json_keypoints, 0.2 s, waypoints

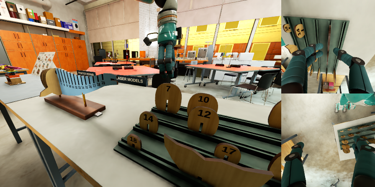R 291 -329 1333, 0 0 -100, 0 100 0, 126, tips 0 -75 146, 12 74 147, -12 74 147. L 516 226 1007, -1 -15 -99, 98 20 -4, 26, tips 0 22 145, 12 -21 147, -12 -21 147. Base. Head 41 20. Camera 178 61 1065, 71 62 -34, 66 -75 0
{"right": {"points": [290.9, -328.6, 1452.5, 291.5, -401.8, 1332.6, 291.5, -255.7, 1332.5], "thumb": [0.0, -74.9, 145.6], "index": [11.5, 73.6, 146.7], "middle": [-11.5, 73.6, 146.7]}, "left": {"points": [516.9, 244.1, 1125.7, 538.2, 230.3, 1006.2, 493.1, 221.1, 1008.1], "thumb": [0.0, 22.3, 145.3], "index": [11.5, -20.7, 146.7], "middle": [-11.5, -21.1, 146.6]}, "base": [0.0, 0.0, 0.000], "head": [0.719, 0.349]}

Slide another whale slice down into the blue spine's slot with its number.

{"left": {"points": [515.8, 244.2, 1112.8, 533.7, 229.6, 993.6, 497.1, 222.6, 994.8], "thumb": [0.0, 17.3, 145.3], "index": [11.5, -15.7, 146.7], "middle": [-11.5, -16.1, 146.6]}, "base": [-0.1, 0.0, 0.000], "head": [0.718, 0.349]}
